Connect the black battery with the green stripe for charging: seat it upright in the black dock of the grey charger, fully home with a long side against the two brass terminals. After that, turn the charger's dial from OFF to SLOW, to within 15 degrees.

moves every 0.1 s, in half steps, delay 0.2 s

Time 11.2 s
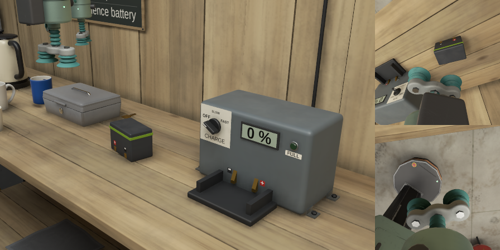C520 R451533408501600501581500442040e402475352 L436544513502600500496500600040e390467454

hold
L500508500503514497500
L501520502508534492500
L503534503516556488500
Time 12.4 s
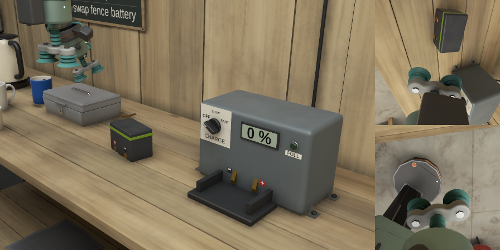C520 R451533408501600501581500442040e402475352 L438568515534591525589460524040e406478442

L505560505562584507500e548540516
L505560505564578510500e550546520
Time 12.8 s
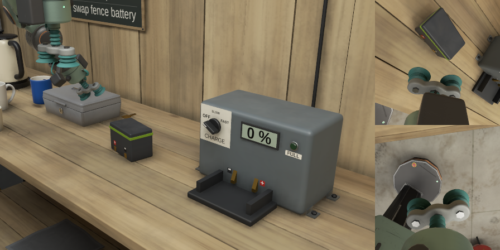C520 R451533408501600501581500442040e402475352 L439581516550578537582471451040e416486444

L501536504547544509500
L501522502529528506500
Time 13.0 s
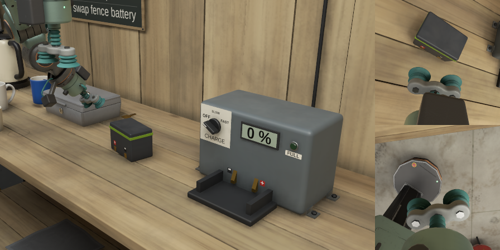C520 R451533408501600501581500442040e402475352 L439587517556572542569488428040e421491448

hold
hold
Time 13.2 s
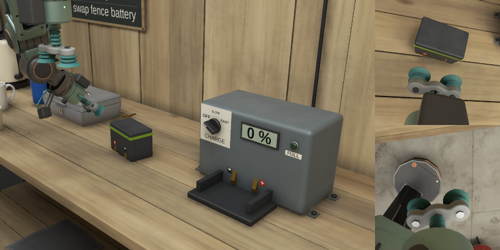C520 R451533408501600501581500442040e402475352 L439590517559568544560499420040e423494451

hold
hold
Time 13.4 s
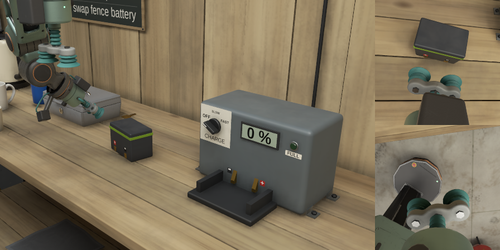C520 R451533408501600501581500442040e402475352 L439590517559568544559500420040e423494451

L505502504509514513500
L510504507517530528500
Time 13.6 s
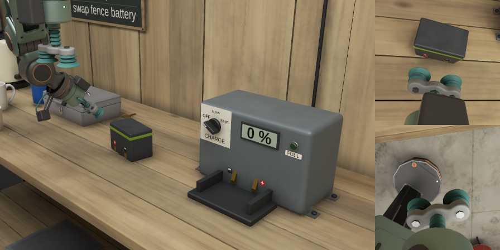C520 R451533408501600501581500442040e402475352 L439590517559568544560500420040e423494451

L518506511523546542500
L523508515530560550500
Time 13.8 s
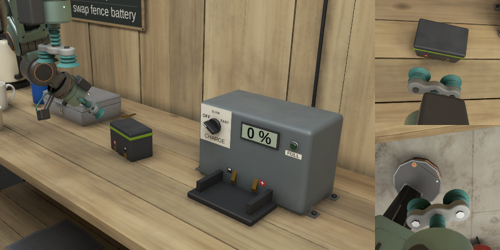C520 R451533408501600501581500442040e402475352 L441590518556572541546514412040e423494450

L524510517530570554500
L524512517530576556500e516522501
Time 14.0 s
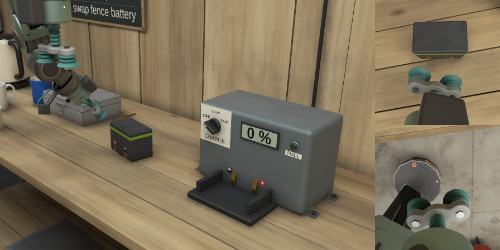C520 R451533408501600501581500442040e402475352 L443591520552577538527527408040e424495450

L524510517527580553500
L527510516523582552500
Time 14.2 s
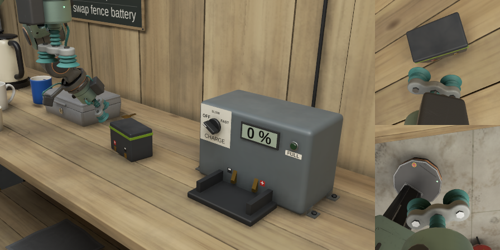C520 R451533408501600501581500442040e402475352 L445592522545583533493540409040e425497451

L526510518519584549500
L524512517516588546500
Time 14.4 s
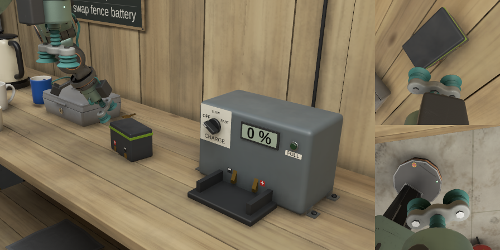C520 R451533408501600501581500442040e402475352 L448593523537589527458542420040e427499452

L524510517511590543500
L524510517508590540500e520538533
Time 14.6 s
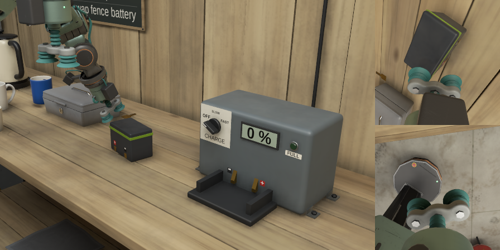C520 R451533408501600501581500442040e402475352 L451595525529593522428536441040e429502455

L524512517504592537500
L526512518499594533500
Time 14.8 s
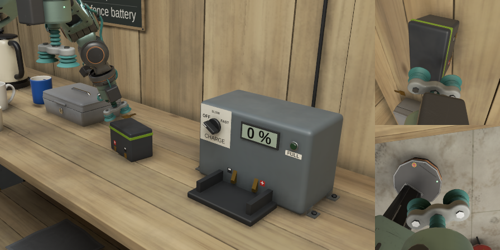C520 R451533408501600501581500442040e402475352 L454596527521597516408525470040e431506458

L526510518496594530500
L524510517492594527460
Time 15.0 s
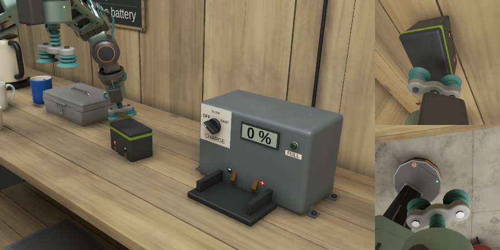C520 R451533408501600501581500442040e402475352 L457597529512599509401512505040e433510463

L522512517487592523500
L520514516484584520500e492530573
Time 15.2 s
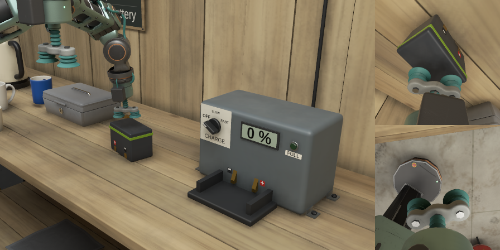C520 R451533408501600501581500442040e402475352 L459598531504600504408502539040e433514469

L517518513486566513500e489522561
L512522508490544507500e494526542
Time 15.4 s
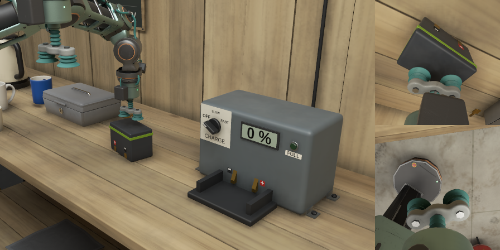C520 R451533408501600501581500442040e402475352 L462600533494600497429498571000e433518477

L506524502495522503500
L502524501
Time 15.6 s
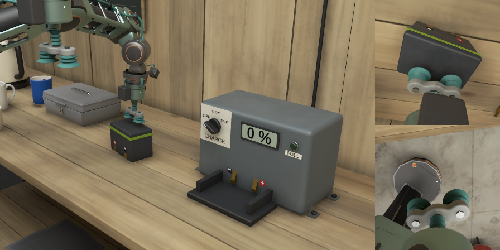C520 R451533409501600501581500442040e402475352 L463602534492600494438499579000e432520482

L500516500
L500508500
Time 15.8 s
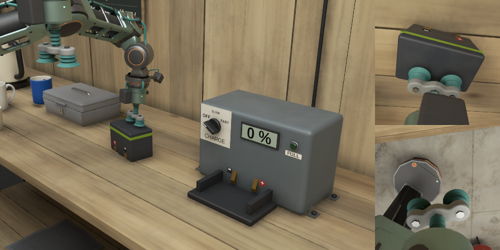C520 R451533408501600501581500442040e402475352 L463605534492599494441500581000e432522483

hold
hold
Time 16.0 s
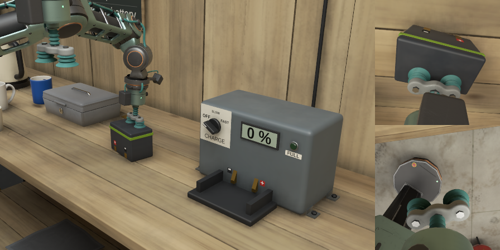C520 R451533408501600501581500442040e402475352 L463605534492600495441500581000e433523483

L505486495
L510464486499496502500e491468495
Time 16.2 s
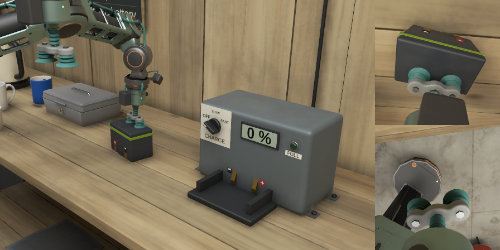C520 R451533408501600501581500442040e402475352 L463605534492600495441500581000e433523483

L518440468502482501500e486440477
L518422445504464499500
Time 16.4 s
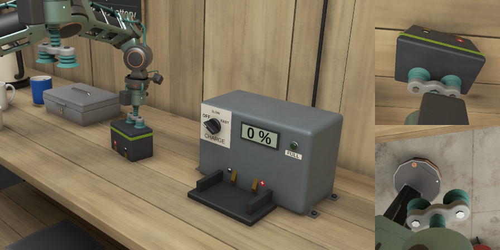C520 R452533410500600500581500442040e402475352 L465603533492600495439499579000e432521481

L520420422506444500500
L523442411507428498500
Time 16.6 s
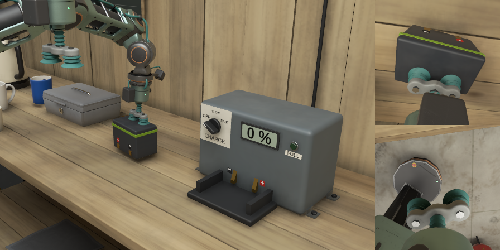C520 R452533410500600500581500442040e402475352 L467598528493600496430498571000e431514476

L525468411507422498500
L525482413505422497500
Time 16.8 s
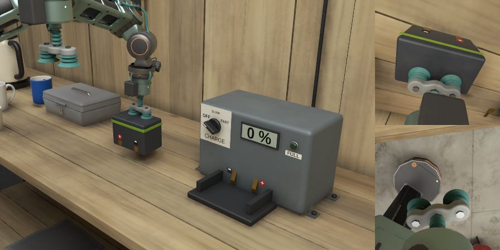C520 R451533408501600501581500442040e402475352 L469592519495600498413497550000e431508468

L524482415503420497500
R495498496 L523480413504420495500
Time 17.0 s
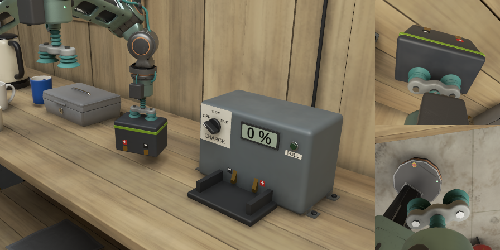C520 R452533409500600501581500442040e402475352 L472593510497600500402497522000e430504461

L521478412504420493500
L521478412502420492500
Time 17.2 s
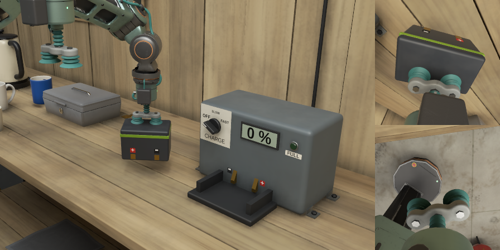C520 R452533409500600501581500442040e402475352 L475592501498600501400498491000e429501454

L524480415500420492500
L527482418498420491500
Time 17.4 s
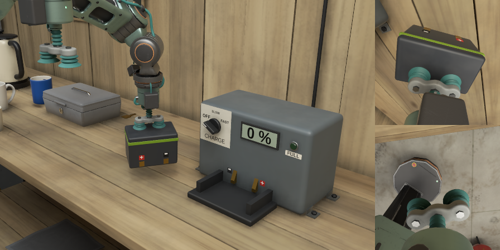C520 R451533408500600501581500442040e402475352 L477592491500600504408502461000e427499448

L528482423499420489500
L533480426499420487500
